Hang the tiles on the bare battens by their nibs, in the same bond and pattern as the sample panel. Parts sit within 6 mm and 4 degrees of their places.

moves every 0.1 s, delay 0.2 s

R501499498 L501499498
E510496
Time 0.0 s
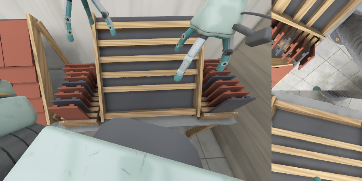C555 R546549308500600500403500524142t500418647i571541647m429541647e608512285 L463541346500600500597500476142t500582647i571459647m429459647e406504310 E514554

E534486
E568473
E602459
E625450
E632447
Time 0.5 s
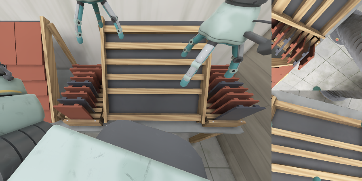C553 R553550303500600499406500533142t500418647i571541647m429541647e613513273 L474542348500600500594500467142t500582647i571459647m429459647e414505319 E519552

E620452
E591464
R499499499
hold
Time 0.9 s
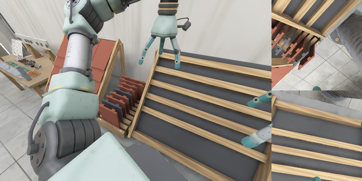C541 R583554268500600500433500575142t500418647i571541647m429541647e621517213 L535546345500600500567500426142t500582647i571459647m429459647e468510348 E548540

hold
hold
hold
L499498499
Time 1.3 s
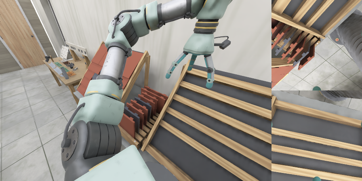C537 R589556252500600500448500586142t500418647i571541647m429541647e616519191 L556548337500600500552500415142t500582647i571459647m429459647e491511352 E559536

hold
R499497498 L499497499
R499492498e500493500 L499491498e503493500
R499482498e500484500 L499482498e503484500
R500473498e500475500 L499472498e503474499
R500467498e500470500 L499467498e503469499
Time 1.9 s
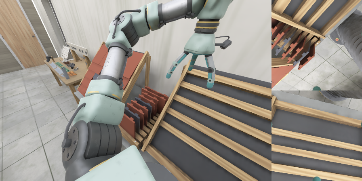C537 R589556252500600500448500586142t500418647i571541647m429541647e616519191 L556548337500600500552500414142t500582647i571459647m429459647e491511352 E559536

R499467498e500470500 L499467498e503469499
R499472499e501473501 L499471498e503472500
R499481499e502481501 L500480499e503480502
hold
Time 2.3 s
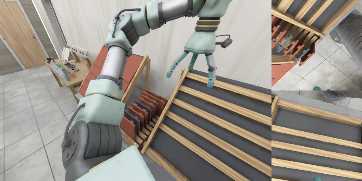C537 R589555251500600500449500586142t500418647i571541647m429541647e616518191 L556547337500600500552500414142t500582647i571459647m429459647e491510351 E559536

hold
hold
L499499498
hold
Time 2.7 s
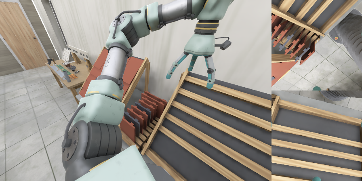C537 R589557252500600500448500586142t500418647i571541647m429541647e616519191 L557549337500600500552500414142t500582647i571459647m429459647e491512352 E559536

hold
hold
B503496505
B511488517
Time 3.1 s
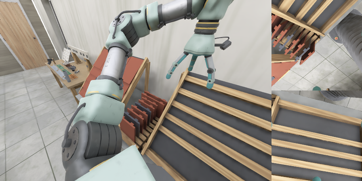C537 R589556252500600500448500586142t500418647i571541647m429541647e616519191 L556548337500600500552500414142t500582647i571459647m429459647e491511352 E559536

B521475535
B532465551
B538457561
B542455564
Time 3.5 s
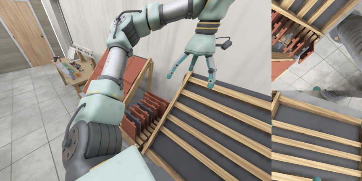C537 R590556251500600500448501586142t500418647i571541647m429541647e617519188 L558548336501600499552499414142t500582647i571459647m429459647e496511352 E559536

B540456561
B534463553
B524473540
B513485523
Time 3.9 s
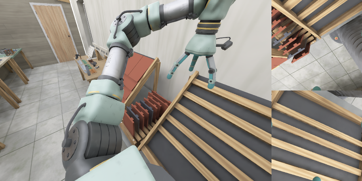C537 R589557252499600500449499586142t500418647i571541647m429541647e613519193 L556548337499600500552501415142t500582647i571459647m429459647e489512354 E559536

hold
hold
hold
hold
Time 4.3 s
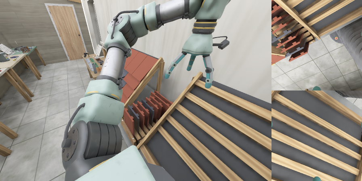C537 R587556252500600500448500586142t500418647i571541647m429541647e614519192 L555548337500600500552500415142t500582647i571459647m429459647e488512352 E559536

hold
hold
hold
hold
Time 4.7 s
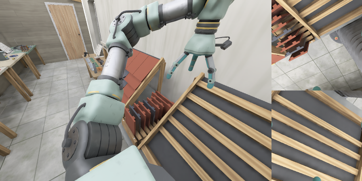C537 R589556252499600500449500586142t500418647i571541647m429541647e616519191 L557548337500600500552500414142t500582647i571459647m429459647e492511352 E559536

hold
hold
hold
hold
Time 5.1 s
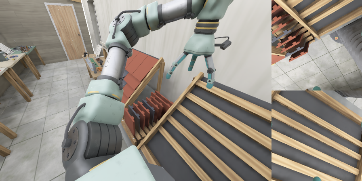C537 R589556251500600500448500586142t500418647i571541647m429541647e616519191 L556548337500600500552500414142t500582647i571459647m429459647e491511352 E559536

hold
E497500
E482501
L498498498 E453504
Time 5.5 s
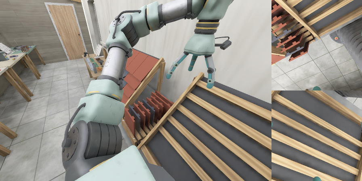C537 R589556252500600500448500586142t500418647i571541647m429541647e616519191 L556548337500600500552500415142t500582647i571459647m429459647e491511352 E559536

E418508
E385512
E362514
R500499498 E352515
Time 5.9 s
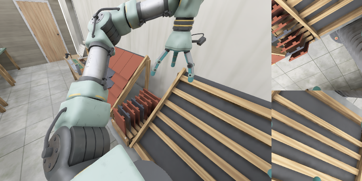C538 R580556272500600500429500570142t500418647i571541647m429541647e621519221 L527547347500600500572500430142t500582647i571459647m429459647e460511345 E544537

E357515
E376513
E407510
hold
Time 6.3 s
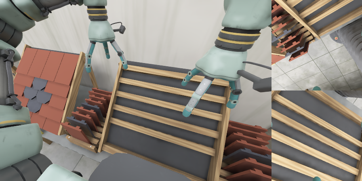C542 R542554307500600499402500520142t500418647i571541647m429541647e605517287 L457546341500600500598500481142t500582647i571459647m429459647e402509303 E511541

hold
hold
hold
hold
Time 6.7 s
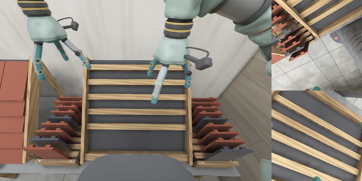C543 R526554314500600500400500501142t500418647i571541647m429541647e592517305 L437546330500600500600500500142t500582647i571459647m429459647e390509283 E500542

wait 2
R503501498500499500500t500506500i495497500m505497500 L500501497500499500500t500494500i495503500m505503500
R506503498500498500500t500512500i490494500m510494500 L498503496500498500500t500488500i489506500m511506500
R512507497500496500500t500511500i490494500m510494500 L494508494500496500500t500489500i490506500m510506500
R517511497500493500500t500509499i491495499m509495499 L491512493500493500500t500491500i491505500m509505500
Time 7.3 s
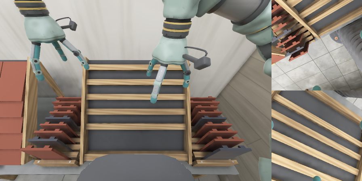C543 R526554314500600499400500500134t500425647i565537647m435537647e593517306 L436546330500600500600500501134t500575647i565462647m435462647e389509282 E500542

R525517496500490500500t500506500i491495500m509495500 L486519490500490500500t500494500i490506500m510506500
R532522495500487500500t500505500i490495500m510495500 L483524487500487500500t500495500i490506500m510506500
R538527494500485500500t500506500i490494500m510494500 L479529485500485500500t500495500i491506500m509505500
R542529493500483500500t500507500i490494500m510494500 L477532483500484500500t500493500i490506500m510506500
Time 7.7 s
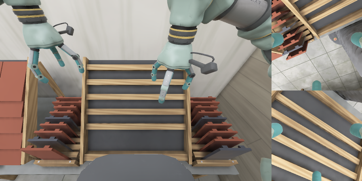C543 R533559313500600499400500491109t500435647i553531647m447531647e599520304 L432551328500600500600500510108t500565647i552470647m448470647e385513280 E500542

R544531493500483500500t500508500i490494500m510494500 L475534483500483500500t500492500i490505500m510506500
R544531493500482500500t500508500i490494500m510494500 L475535482500482500500t500492500i490505500m510506500
R545532493500482500500t500508500i490494500m510494500 L475535482500482500500t500491500i490506500m510506500
R545532493500482500500t500508500i490494500m510494500 L474535482500482501500t500491500i490506500m510506500
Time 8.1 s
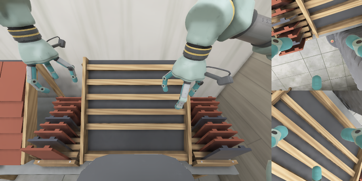C543 R544567312500600500403500475087t500443647i542524647m458524647e609526300 L426560324500600500597500525087t500557647i542475647m458476647e378520277 E500542

R545532494500482500500t500508500i489494500m511494500 L474535482500482501500t500492500i489506500m511506500
R545532494500482500500t500511500i490494500m510494500 L474535482500482500500t500489500i490506500m510506500
R544532494500482500500t500512500i495497500m505497500 L474535483500481500500t500488500i495503500m505503500
R544531493500482500500t500512500i496498500m504498500 L474535483500482500500t500487500i496502500m504502500
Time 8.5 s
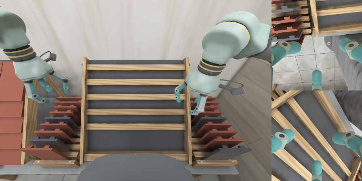C543 R559579310500600499411499455057t500456647i528516647m472516647e625535289 L416573318500600500589500545057t500544647i529483647m471484647e369531269 E500542

R544531493501482499500t500509500i499499500m501499500 L474535482500482500500t500494499i498501499m502501499
R544531493501482499500t500507498i489494496m511494496 L474535482500482500500t500493498i488507496m512507496
R545532494501482499500t500503500i499499500m501499500 L474535482500482500500t500496500i499501500m501500500
R545532494500481500500t500506499i493496498m507496498 L474535482500482501500t500494499i494504498m506504498
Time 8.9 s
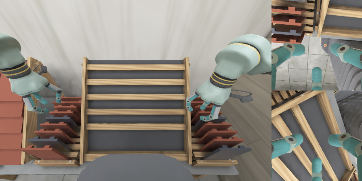C543 R573589309500600500421500438040t500469646i523513646m477513646e635542277 L408584313500600500579500562040t500532646i523487646m477487646e363540260 E500542

R545532494500481500500t500513496i487493494m513493494 L474536483500482501500t500486496i487508494m513507494
R544532494500481500500t500501501i504502501m496502501 L474535483500482501500t500500501i504498501m496498501
R544532493500482500500t500496502 L474535483500482500500t500504502
R544532493500482500500 L474535482500482500500
